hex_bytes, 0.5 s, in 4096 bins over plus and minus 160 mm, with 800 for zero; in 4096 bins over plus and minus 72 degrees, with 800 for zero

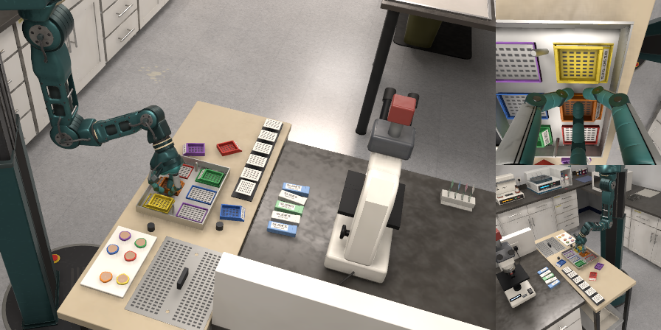R -152 1217 1236, 0 100 0, -70 0 72, 18, tips 0 -18 153, 15 9 152, -14 8 152. Base. Camera 2136, 5 66 75, 100 -8 0

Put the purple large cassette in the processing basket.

7AC82C71C7FF8037E4DD78007EE8007F78027FD800800800800800800
